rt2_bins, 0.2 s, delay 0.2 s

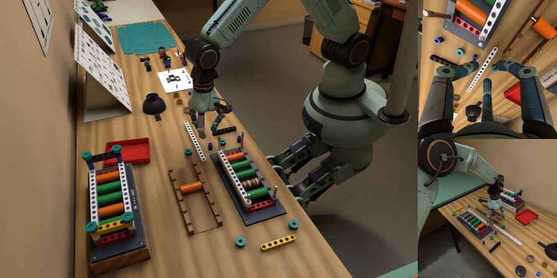R 490 112 112, 0 0 -100, 100 7 0, 37, tips 0 -26 146, 23 13 146, -23 13 147. Base. Camera 647 838 683, -17 -75 -64, -97 25 -3

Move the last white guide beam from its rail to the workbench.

0 119 162 128 128 128 128 188 128 128 128 128 128 128 128 128 128 128 128 128
